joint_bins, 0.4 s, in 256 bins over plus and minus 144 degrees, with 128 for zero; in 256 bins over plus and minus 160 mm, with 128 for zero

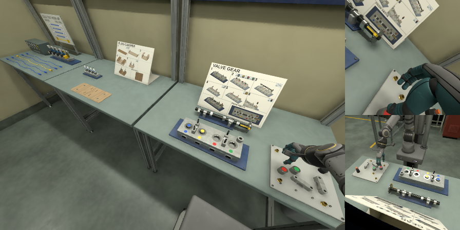R joints -3 -1 -23 121 22 26 -32, 463 -103 92, 0 0 -100, 100 -7 0, 39, tips 13 14 104, 20 65 105, 6 65 105. Torso joints 452. Base. Camera 10 198 596, 62 35 -71, 49 -87 0

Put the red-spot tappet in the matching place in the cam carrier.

129 129 127 130 134 126 121 123 128 128 128 128 128 128 128 128 128 128 128 128 128
